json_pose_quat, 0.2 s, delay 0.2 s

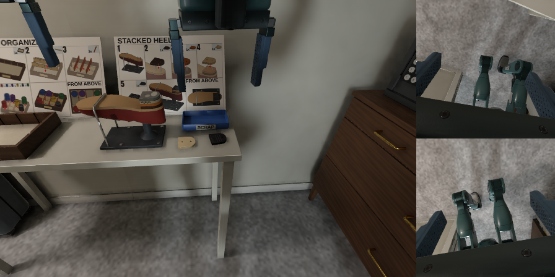R 404 -93 292, 0 0 -100, 0 -100 0, 110. L 478 226 319, 0 0 -100, 0 -100 0, 110. Base. Camera 112 -18 405, 78 -15 -61, -19 -98 0
{"right": {"position": [0.404, -0.093, 0.292], "rotation": [0.001, -1.000, 0.000, -0.002], "gripper": 0.110}, "left": {"position": [0.478, 0.226, 0.319], "rotation": [0.001, -1.000, 0.000, -0.002], "gripper": 0.110}, "base": [0.000, 0.000, 0.000]}

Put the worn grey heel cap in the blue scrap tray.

{"right": {"position": [0.406, -0.092, 0.291], "rotation": [0.000, -1.000, 0.000, 0.000]}, "left": {"position": [0.481, 0.227, 0.318], "rotation": [0.000, -1.000, -0.001, 0.000]}, "base": [0.081, 0.051, -0.002]}
